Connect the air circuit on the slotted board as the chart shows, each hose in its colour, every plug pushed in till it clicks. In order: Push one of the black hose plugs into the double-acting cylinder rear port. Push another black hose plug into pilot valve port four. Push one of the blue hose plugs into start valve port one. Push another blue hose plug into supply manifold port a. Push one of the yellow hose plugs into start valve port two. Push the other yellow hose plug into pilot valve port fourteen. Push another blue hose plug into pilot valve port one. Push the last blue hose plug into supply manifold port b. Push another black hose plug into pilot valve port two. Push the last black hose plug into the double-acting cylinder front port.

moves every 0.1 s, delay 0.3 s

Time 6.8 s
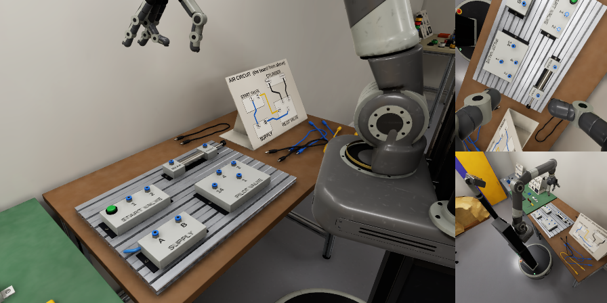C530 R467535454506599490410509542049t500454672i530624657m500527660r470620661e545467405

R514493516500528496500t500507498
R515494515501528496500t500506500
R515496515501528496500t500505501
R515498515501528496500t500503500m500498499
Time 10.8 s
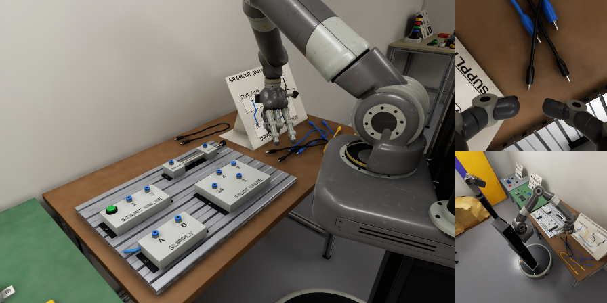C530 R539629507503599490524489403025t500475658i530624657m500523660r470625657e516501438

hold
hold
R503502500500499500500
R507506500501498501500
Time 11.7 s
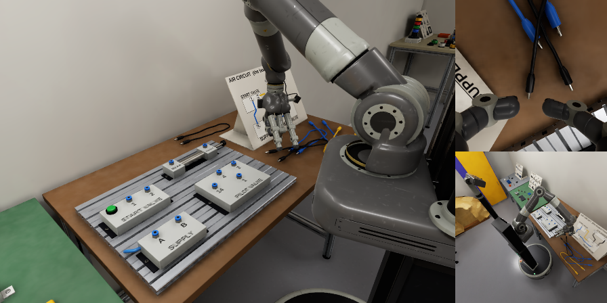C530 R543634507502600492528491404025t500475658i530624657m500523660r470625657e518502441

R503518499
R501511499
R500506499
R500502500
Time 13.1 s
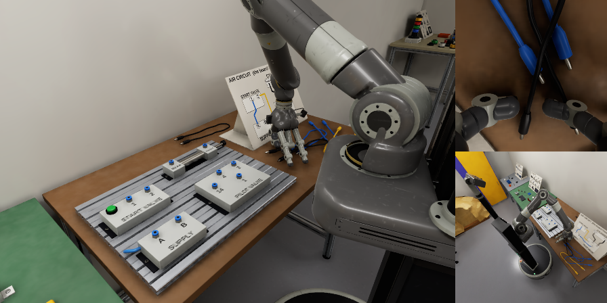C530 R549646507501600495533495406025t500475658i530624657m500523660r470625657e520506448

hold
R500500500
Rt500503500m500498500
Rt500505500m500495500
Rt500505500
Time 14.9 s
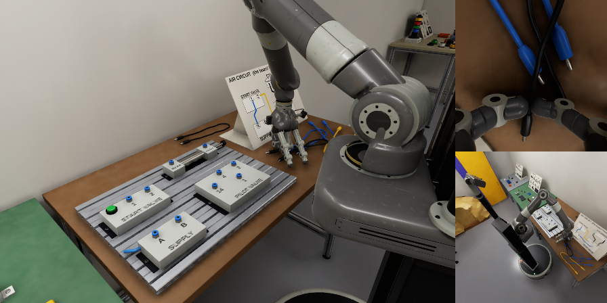C530 R549647507501600495533495406001t500485659i530624657m500510661r470625657e520506448

R500498500i500492506r500492506
R500495500i500492506r500492506
R500491500i500492506r500492506
R500484500i500492505r500492505
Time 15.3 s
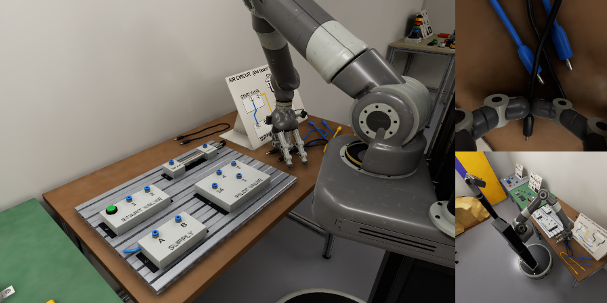C530 R549647507501600495533495406000t500487658i530619662m500506659r470619662e520506448

R501478500i500492505r500492505
R500476500i500492505r500492505
R500477500i500492505r500492505
R500482500i500492505r500492505
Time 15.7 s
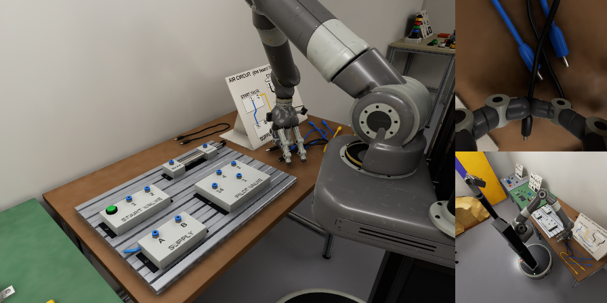C530 R549640507501600495533495406000t500487658i530608669m500506659r470608669e521502444

R500489500i500493503r500494503
R500495500i500496502r500496502
hold
R500500500i500497501r500497501
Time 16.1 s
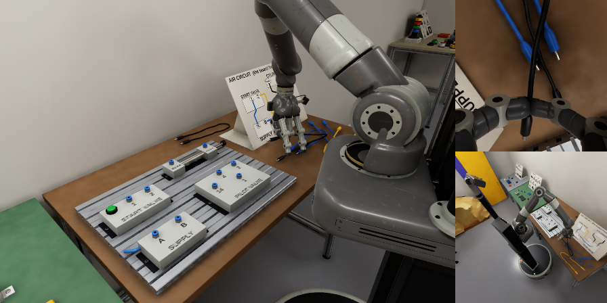C530 R549632507501600495533495406000t500487658i530600674m500506659r470600674e522497441

Ri500497501
hold
R499496499499499501500r500499500
R497490498499498502500
R494480495499497503500
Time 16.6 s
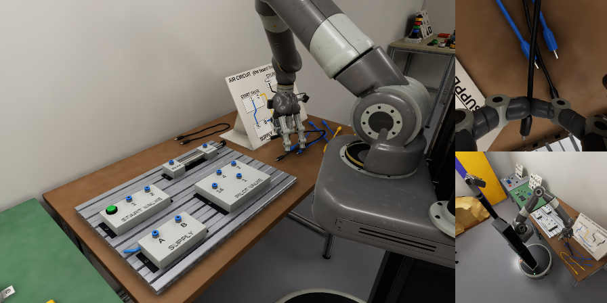C530 R549631507501600495533495406000t500487658i530595676m500506659r470595676e522497441

R490470492499495505500
R486459490498492507500
R483451489498490508500
R481447487497489509500
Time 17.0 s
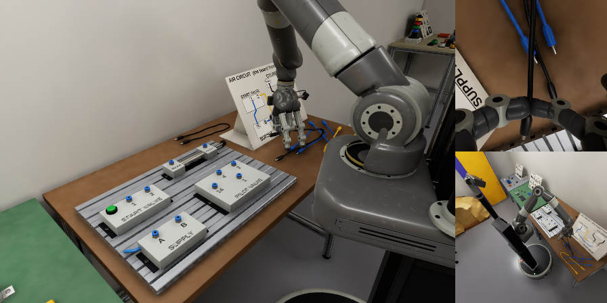C530 R547625505498600494537495407000t500487658i530594676m500506659r470594676e525491436

R479446485497488510500
R477446485498487511500
R476447485498486511500
R474448484499485512500
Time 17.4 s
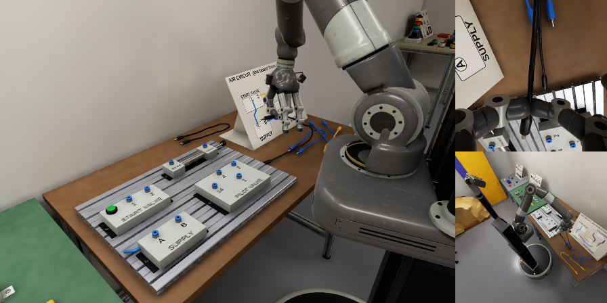C530 R538600499484598490554500416000t500487658i530594676m500506659r470595676e537477425

R472449484500484514500
R471449483501484514500t500515491
R471449483502484515500
R470450483502484516500
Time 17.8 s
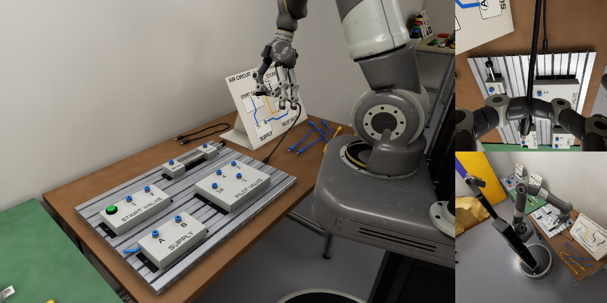C530 R527580492472595485568509428000t500487658i530594676m500506659r470595676e550468414

R470450483503484516500
R470451483505483516500
R469451483507483517500
R469452483508484518500
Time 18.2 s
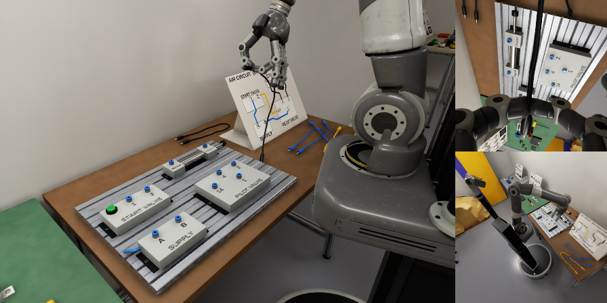C530 R514557485456587480580528447000t500488658i530594676m500506660r470595676e562463406

R470453482509483518500
R471455483511483519500
R471457483512484520500
R472460482513485520500
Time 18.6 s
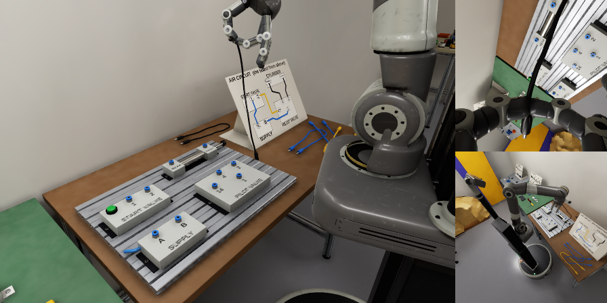C530 R500535477440577477580554473000t500488658i530594676m500506660r470595676e570461400

R473463481515485519500m500478485
R475467481516486519500
R476471482517487520500
R478477482518487519500
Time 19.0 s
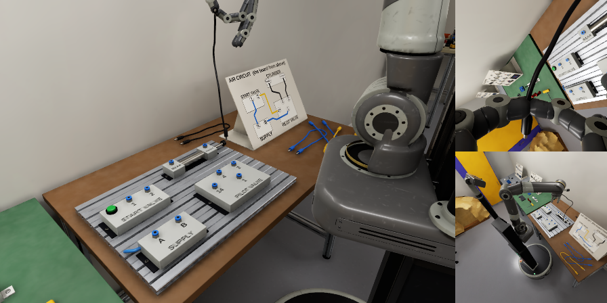C530 R486514468425561474560579509000t500488658i530594676m500506659r470595676e575461395

R480482481518488519500
R482487481519489519500t500515490
R484493481520490518500
R485499481521491517500
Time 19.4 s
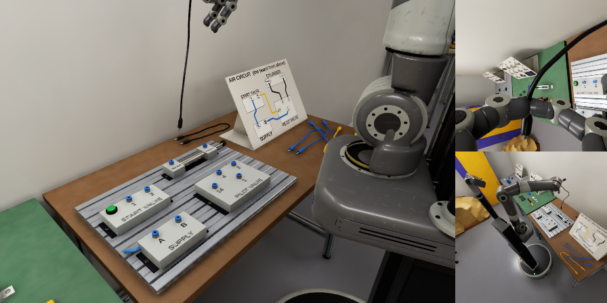C530 R476504461416547472535585538000t500488658i530594676m500506659r470595676e580460392

R486505480521492517500
R488512480522493517500
R489519479522493517500
R491526480522494516500
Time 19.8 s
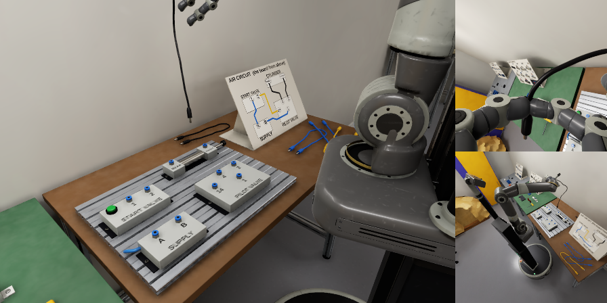C530 R469501452410532471504574568000t500488658i530594676m500506659r470595676e584461390

R492532481521495515500
R493537482520496513500
R494543483518497511500
R495549485517497510500
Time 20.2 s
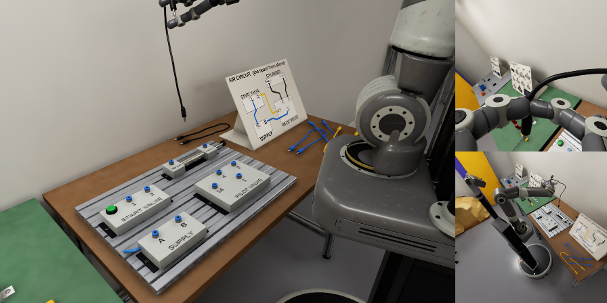C530 R464510443406518471481545587000t500488658i530594676m500506659r470595676e584461391

R496554486515498509500
R497557488512498508500
R498558491509498506500
R497557497506499504500
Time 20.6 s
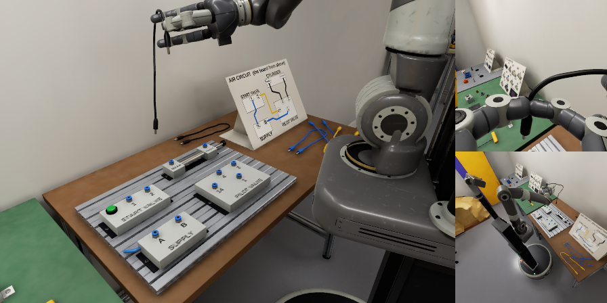C530 R461533435405509470472513595000t500488658i530594676m500506659r470595676e570461396

R497554504504500502500
R497551512
R496547520
R494544529
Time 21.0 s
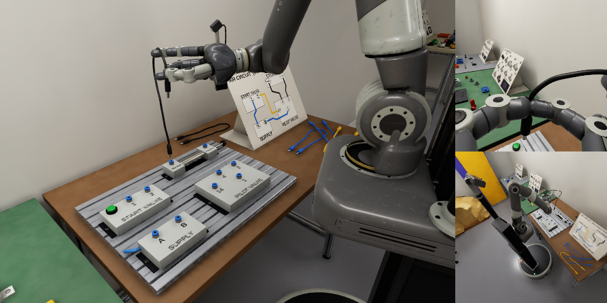C530 R460559434405506470470501595000t500488658i530594676m500506659r470595676e542469408

R493541535e465538538
R493539539e471539536
R492538540
R491536537
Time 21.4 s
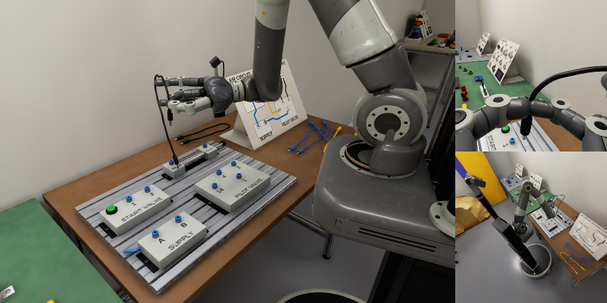C530 R458576443405506470470500595000t500488658i530594676m500506659r470595676e524485425

R490534531
R489532522
R487529513
R487524505
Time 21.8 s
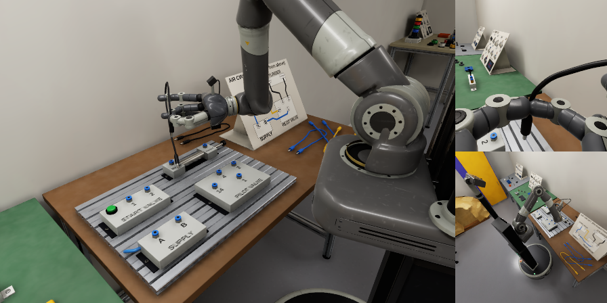C530 R454593460405506469469501595000t500488658i530594676m500506659r470595676e516502440

R488518500e488516499
R491512497e490511496
R494507498
R497504498
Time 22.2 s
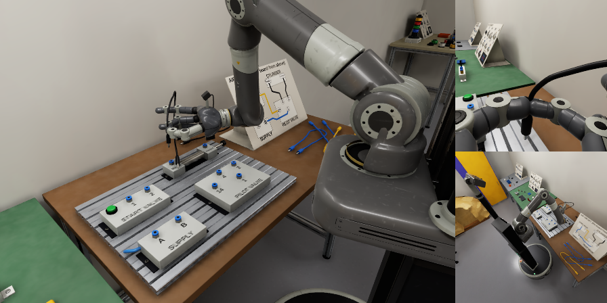C530 R448606465405506469469501595000t500488658i530594676m500506659r470595676e511513444

hold
hold
hold
hold
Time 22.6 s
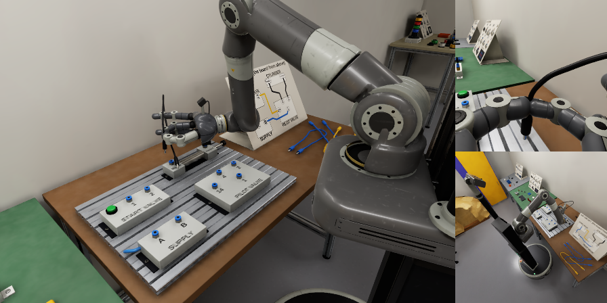C530 R446609465405506470470500595000t500488658i530594676m500506659r470595676e509515443

hold
hold
hold
hold
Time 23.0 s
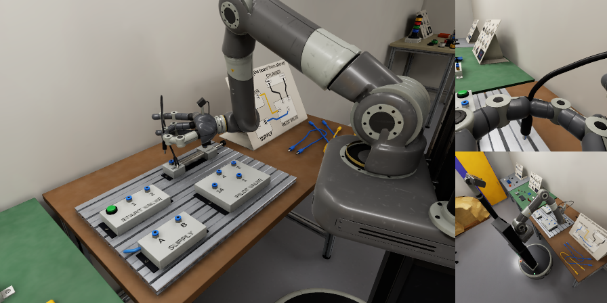C530 R446608465405506470470500595000t500488658i530594676m500506659r470595676e509515443

hold
R503503502
R506507504
R509511505
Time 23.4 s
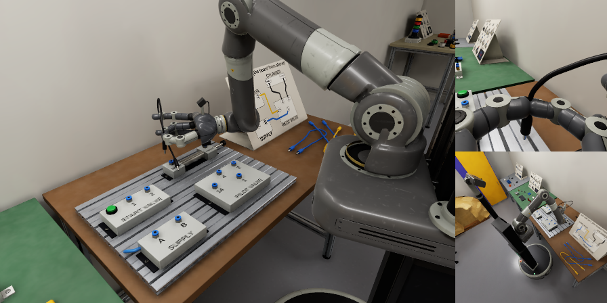C530 R446608464405506470470500595000t500488658i530594676m500506659r470595676e509515443

R511514506
R509513505
R504511503
R499509500
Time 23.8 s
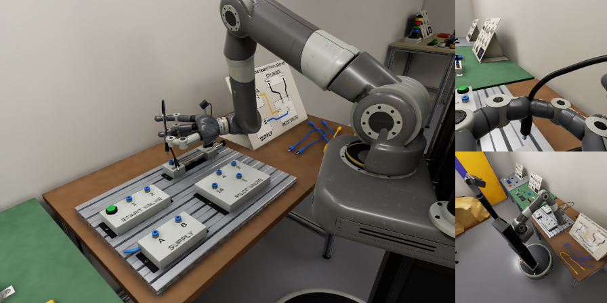C530 R449612466405506470470500595000t500488658i530594676m500506659r470595676e510519447

R496508498
R496505498
R497503499
R498503498
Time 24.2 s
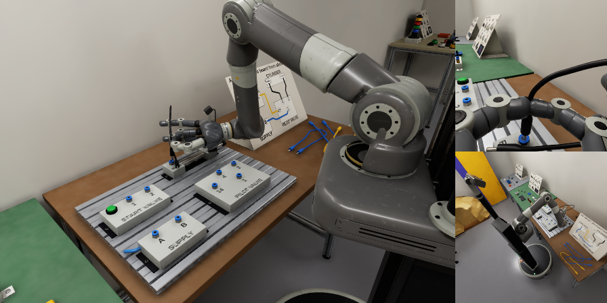C530 R451617467405506470470500595000t500488658i530594676m500506659r470595676e510522449

R499503497
R499503497
hold
R500502499
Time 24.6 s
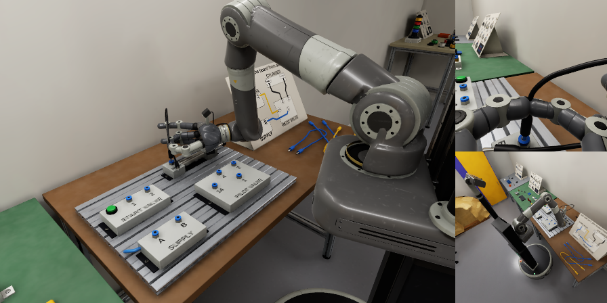C530 R449619466405506470470500595000t500488658i530594676m500506659r470595676e509523449

hold
hold
hold
hold
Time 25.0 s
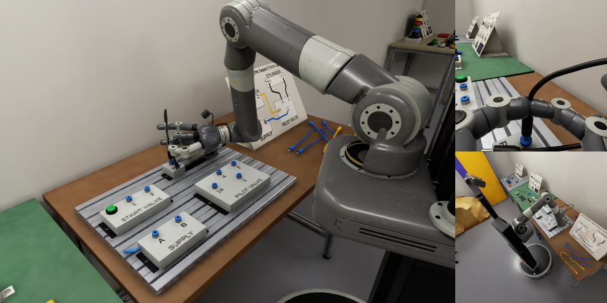C530 R449619466405506470470500595000t500488658i530594676m500506659r470595676e509523449

hold
hold
hold
hold
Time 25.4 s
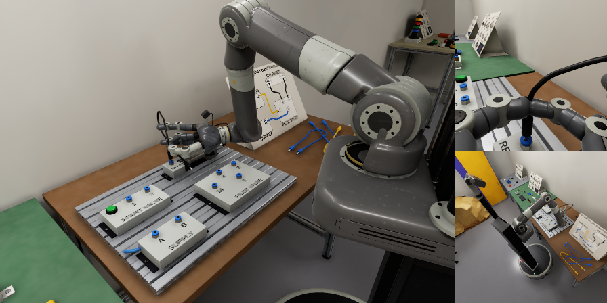C530 R449619466405506470470500595000t500488658i530594676m500506659r470595676e509523449

R500503500
R500505500
R500507500500499499500
R500508500
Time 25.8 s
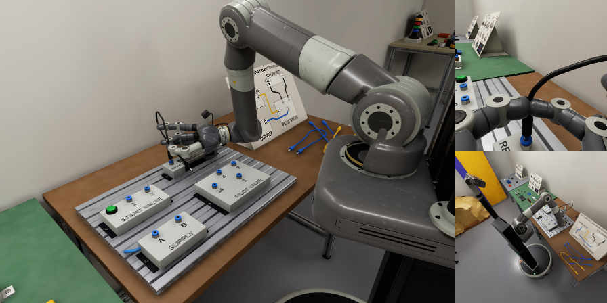C530 R449619466405506470470500595000t500488658i530594676m500506659r470595676e509524449

R501510499
R500512499e497510502
R500511500e496511501
R500509499
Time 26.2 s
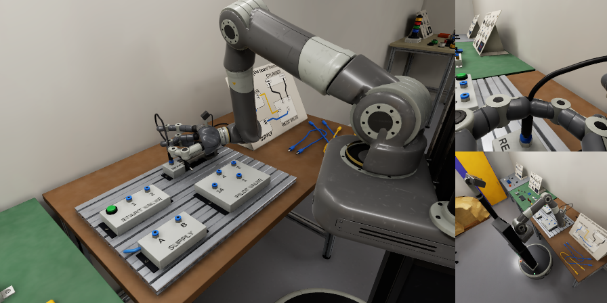C530 R449621466405507469469501595000t500488658i530594676m500506659r470595676e509525449

hold
hold
hold
R499501501
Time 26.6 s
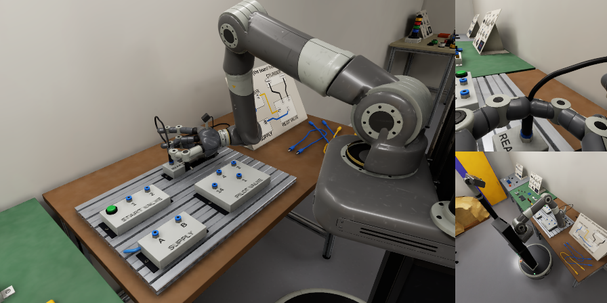C530 R449622466405507469469501595000t500488658i530594676m500506659r470595676e508527449

R499501501500500500500
hold
hold
hold
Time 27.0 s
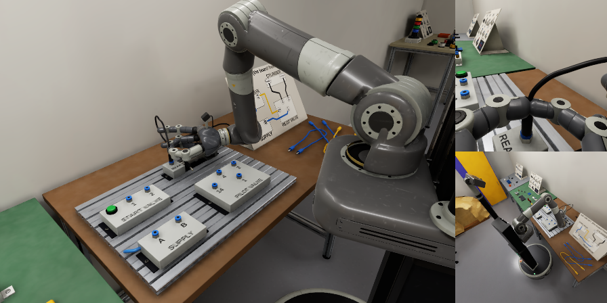C530 R449622466405507469469501595000t500488658i530594676m500506659r470595676e508526449

hold
R499500500
hold
hold
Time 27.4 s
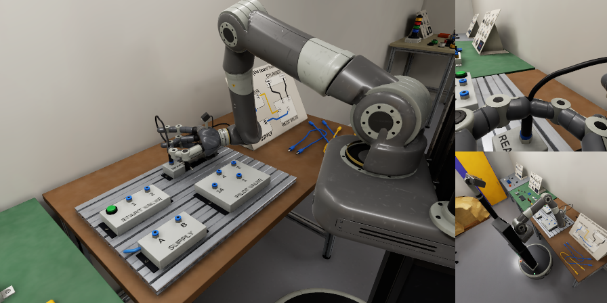C530 R449622466405507470470501595000t500488658i530594676m500506659r470595676e508526449

R500502501500500500500
R500500500
hold
hold
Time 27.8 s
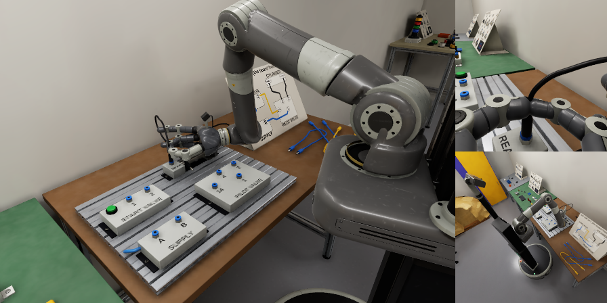C530 R449621466405507470470501595000t500488658i530594676m500506660r470595676e508526449

hold
R499502500t500514491i500501500r500501500
R499507500t500507494i500509495m500488491r500509496
R500510499t500495500i500517491m500505498r500520489
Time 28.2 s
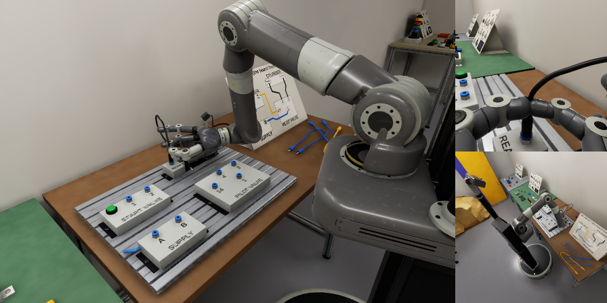C530 R449621466405507470470501595000t500488658i530594676m500506660r470595676e508525449

R500509499t500487500i500523486m500516500
R500508499501499500500t500486501i500517489m500518501r500518488
Rt500487501i500515489m500515501r500519485
Rt500494500m500506501r500517485
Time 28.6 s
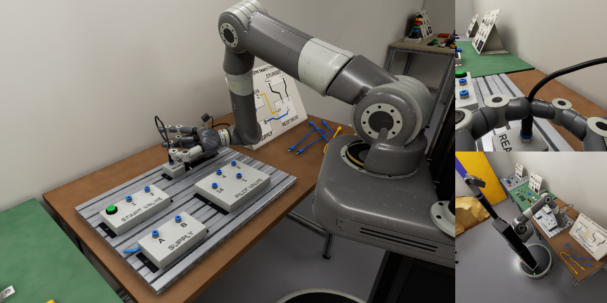C530 R449624466405508469469501595009t500482658i530613666m500514659r470612667e508527449

Rt500499500i500506495r500514487
Rm500499500r500508492
R500499500m500499500
R501497500r500496504
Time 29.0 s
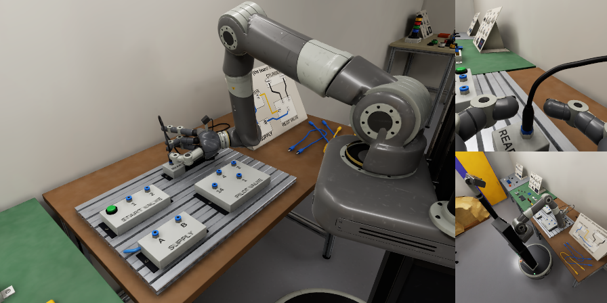C530 R449624466405507469469500595027t500474658i530624658m500524660r470631651e508528450

R502496501r500493507
R505495502
R510494504r500496504
R516494505
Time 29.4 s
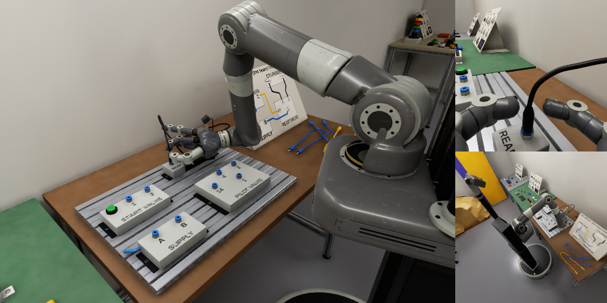C530 R449623466405507469469500595026t500474658i530624657m500524660r470629653e508527450

R523495507
R528494510
R531491511
R529487509e518489510
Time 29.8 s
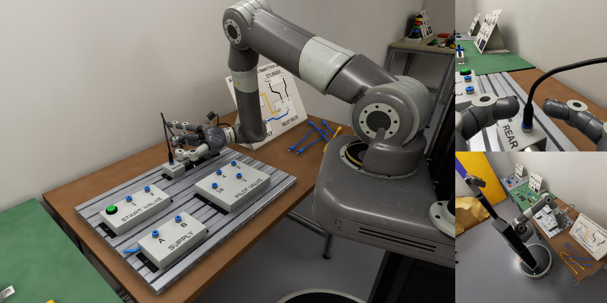C530 R458620469405507469469500595026t500474658i530624657m500523660r470625657e513524453

R522477507e515481502
R514467505e513473495
R507461502e510469488
R502463501
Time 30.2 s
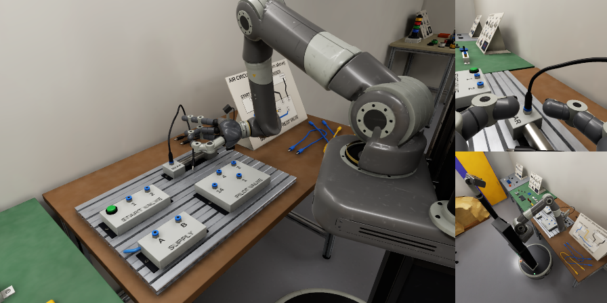C530 R468614472405507470470500595026t500474658i530624657m500523660r470624657e521518457

R499473500
R499483500
R500492500
hold
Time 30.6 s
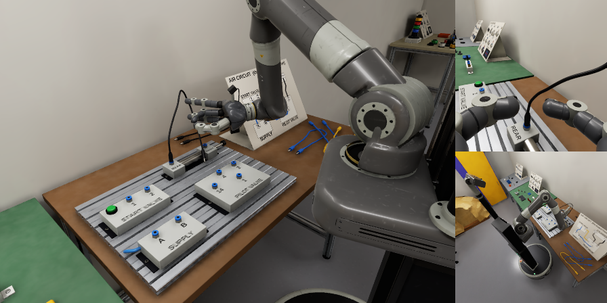C530 R470598473405508469469500595026t500474658i530624657m500523660r470624657e524506451

hold
hold
hold
hold
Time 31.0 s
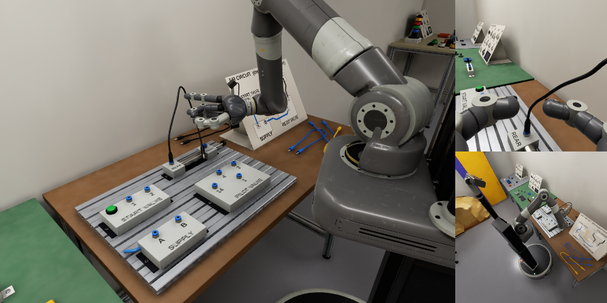C530 R470597473405507469469500595026t500474658i530624657m500523660r470624657e525504450

R503501498
R506501495
R512501491
R517502487
R521503483
